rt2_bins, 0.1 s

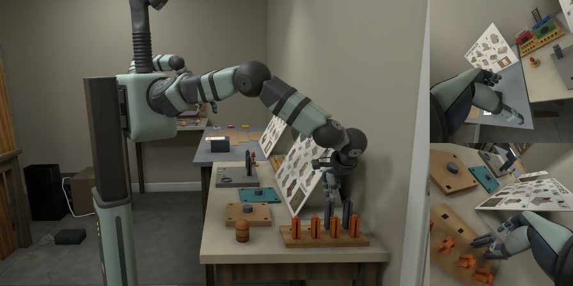R 392 -556 914, 0 0 -100, 49 87 0, 18, tips 12 18 104, 13 60 105, 6 37 62, -8 34 55. L 422 253 1073, 0 0 -100, -100 0 0, 81, tips 13 10 103, 18 -89 104, 3 -89 105, -11 -90 102. Base. Camera -286 -1162 1267, 46 86 -22, 88 -47 -4

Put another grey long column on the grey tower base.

0 128 128 121 128 128 128 197 128 128 128 128 128 128 128 128 128 128 128 128 128 128 128 128 128 128 0 128 128 128 128 128 128 128 128 128 128 128 128 128 128 128
